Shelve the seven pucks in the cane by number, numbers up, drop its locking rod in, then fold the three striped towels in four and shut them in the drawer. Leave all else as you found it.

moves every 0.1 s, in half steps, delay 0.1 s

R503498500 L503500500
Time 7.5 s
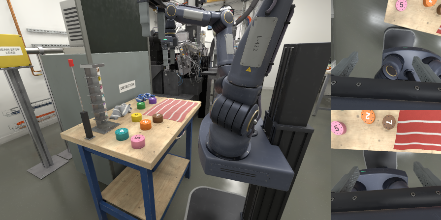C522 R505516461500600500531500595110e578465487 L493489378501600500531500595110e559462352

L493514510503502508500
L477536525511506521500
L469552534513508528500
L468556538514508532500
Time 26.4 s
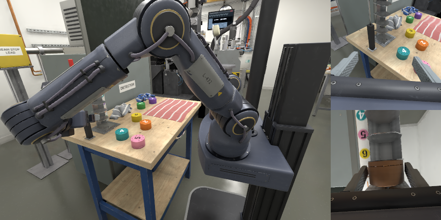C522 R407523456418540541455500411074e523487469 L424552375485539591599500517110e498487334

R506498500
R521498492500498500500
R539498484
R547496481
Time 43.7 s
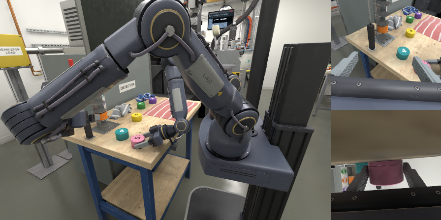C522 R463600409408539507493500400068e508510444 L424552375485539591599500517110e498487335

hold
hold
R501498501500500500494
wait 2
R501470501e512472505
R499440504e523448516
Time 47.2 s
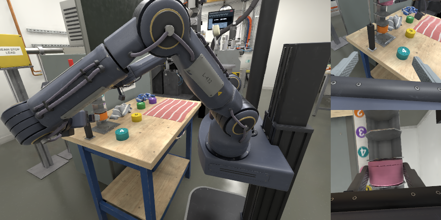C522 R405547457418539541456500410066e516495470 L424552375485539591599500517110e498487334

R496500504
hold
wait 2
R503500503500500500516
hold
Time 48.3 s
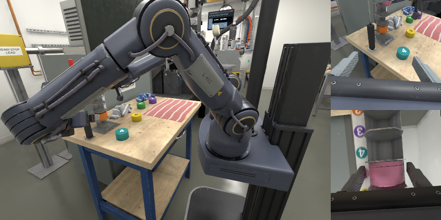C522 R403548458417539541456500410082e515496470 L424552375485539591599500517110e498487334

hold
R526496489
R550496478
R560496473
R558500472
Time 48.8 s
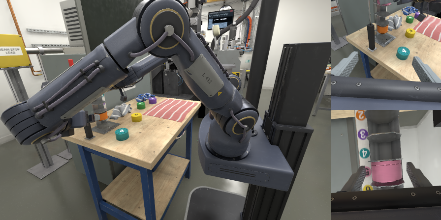C522 R409547454417539541456500410082e518493470 L424552375485539591599500517110e498487334

R558508469
R558518466500498500506
R552536464500496500500
R544552464500494500505
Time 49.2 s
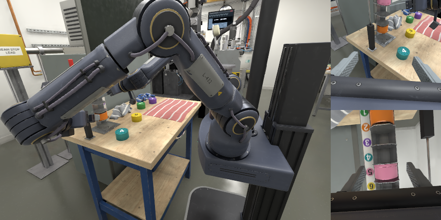C522 R421550447417539540457500410082e521488469 L424552375485539591599500517110e498487334

R538562464500492500500
R537566463500492500500
R535564462500494500500
R535568462500494500504
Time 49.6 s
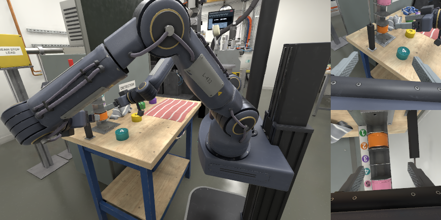C522 R430566438415539535462500407087e518492464 L424552375485539591599500517110e498487334

R535566465500492500500
R534564466500492500505
R528562469499494499500
R523560475499494499500e480534471
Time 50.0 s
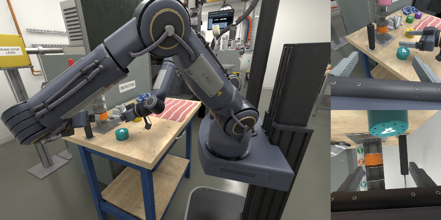C522 R436579431413539530467500406092e514497460 L424552375485539591599500517110e498487334

R515556487
R510548495
R506544500
R503540500
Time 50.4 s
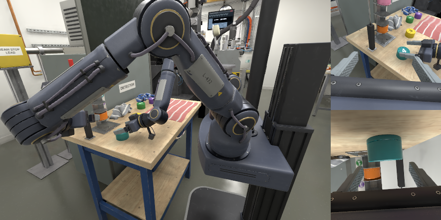C522 R439591428413539529469500405092e510505455 L424552375485539591599500517110e498487335

R503542500
R501536501
R501522501
hold
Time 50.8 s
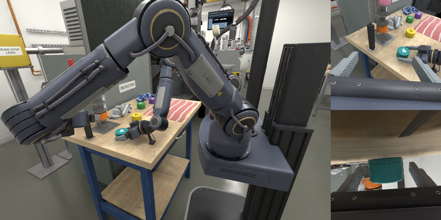C522 R439600428413539529469500405092e506512453 L424552375485539591599500517110e498487335

hold
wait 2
R500498503500500500494
hold
hold
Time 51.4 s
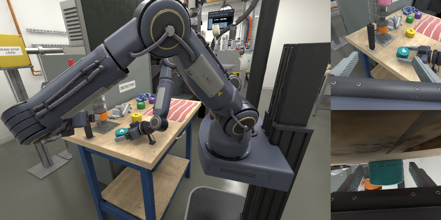C522 R439600428413539528469500405092e506512453 L424552375485539591599500517110e498487335

hold
R501498501500500500494
hold
R501498501501500501494
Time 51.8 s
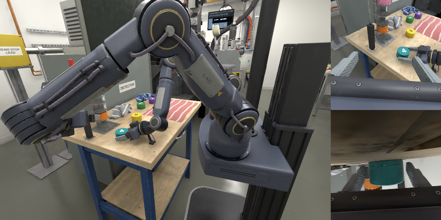C522 R439600428413540528469500405080e506512453 L424552375485539591599500517110e498487335

hold
R503500500500500500494
hold
R503498503500500500494
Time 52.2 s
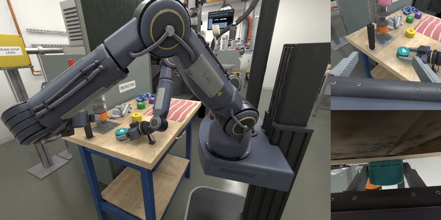C522 R439600428413539529469500405068e506512453 L424552375485539591599500517110e498487335

R503498503
hold
hold
R501470501500500500494
R499440501
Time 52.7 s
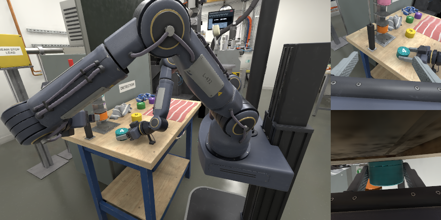C522 R439600428413539529469500405066e506512453 L424552375485539591599500517110e498487335

R496426504
R493426513
R488426525499506501500
R482424535499510501500
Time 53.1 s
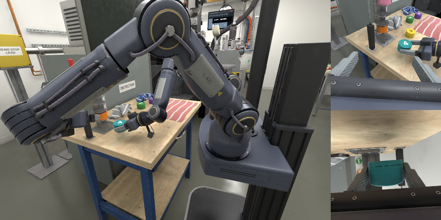C522 R437584430413539529468500405066e512500459 L424552375485539591599500517110e498487334

R479426541500512500500
R478424545500512500500
R475426545501510501500
R474432546501510501500
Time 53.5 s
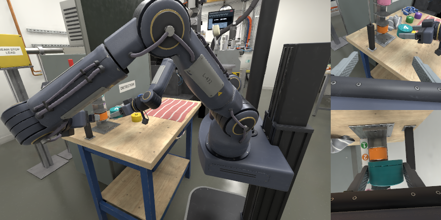C522 R433570438415540536461500408066e517494463 L424552375485539591599500517110e498487334

R465448544499508501500
R459468536499504501500
R457486529
R459494524
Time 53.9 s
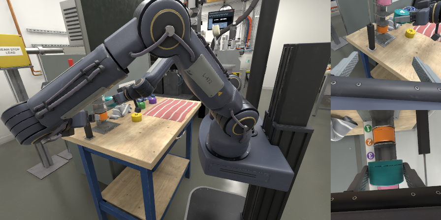C522 R425559446417539540456500410066e519491467 L424552375485539591599500517110e498487334

R463498520
R465498520
R468498520
R470498518
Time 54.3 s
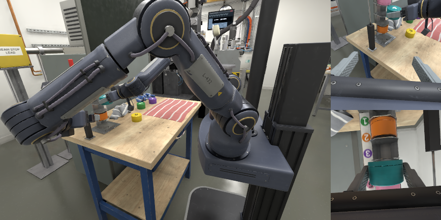C522 R415559451417539541456500410066e517494469 L424552375485539591599500517110e498487334

R467496518
R467498518
R471498517
R475500515
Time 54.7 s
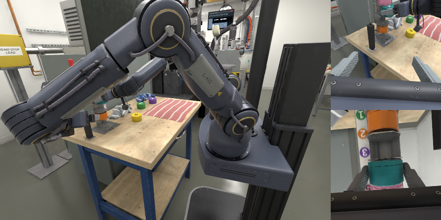C522 R407559456417539540456500410066e513499469 L424552375485539591599500517110e499487334

R481500512
R488502508
R496500504
hold
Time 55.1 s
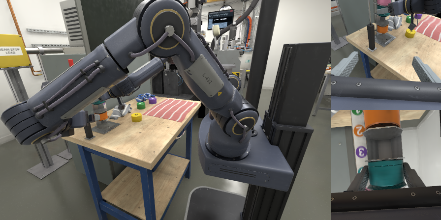C522 R402560458417539540456500410066e512501469 L424552375485539591599500517110e499487334

R501498501
hold
R501498501500500500516
hold
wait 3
